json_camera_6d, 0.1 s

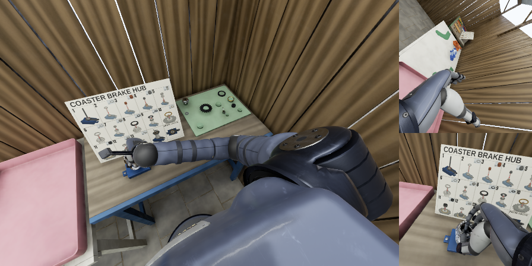R -291 97 607, -48 60 63, -28 -79 55, 23, tips 17 21 107, 17 71 108, 6 45 62, -10 43 56, -22 42 51. L -610 98 151, -60 -69 41, 75 -66 -2, 96, tips 15 12 123, 21 -106 124, 4 -106 125, -13 -107 122, -28 -104 102. Base. Head -36 55. Camera 1518, 0 -58 -82
{"right": {"position": [-0.291, 0.097, 0.607], "rotation": [-0.831, -0.090, -0.549, -0.275, -0.792, 0.545], "gripper": 0.023, "thumb": [0.017, 0.021, 0.107], "index": [0.017, 0.071, 0.108], "middle": [0.006, 0.045, 0.062], "ring": [-0.010, 0.043, 0.056], "little": [-0.022, 0.042, 0.051]}, "left": {"position": [-0.610, 0.098, 0.151], "rotation": [-0.282, -0.293, -0.914, 0.750, -0.661, -0.019], "gripper": 0.096, "thumb": [0.015, 0.012, 0.123], "index": [0.021, -0.106, 0.124], "middle": [0.004, -0.106, 0.125], "ring": [-0.013, -0.107, 0.122], "little": [-0.028, -0.104, 0.102]}, "base": [0.000, 0.000, 0.000], "head": [-0.636, 0.953]}

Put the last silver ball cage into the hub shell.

{"right": {"position": [-0.291, 0.103, 0.615], "rotation": [-0.831, -0.090, -0.550, -0.275, -0.792, 0.545], "gripper": 0.007, "thumb": [0.017, 0.026, 0.106], "index": [0.018, 0.064, 0.106], "middle": [0.006, 0.044, 0.063], "ring": [-0.011, 0.043, 0.055], "little": [-0.022, 0.042, 0.051]}, "left": {"position": [-0.610, 0.098, 0.151], "rotation": [-0.281, -0.292, -0.914, 0.750, -0.661, -0.019], "gripper": 0.096, "thumb": [0.015, 0.012, 0.123], "index": [0.021, -0.106, 0.124], "middle": [0.004, -0.106, 0.125], "ring": [-0.013, -0.107, 0.122], "little": [-0.028, -0.104, 0.102]}, "base": [0.000, 0.000, 0.000], "head": [-0.634, 0.954]}
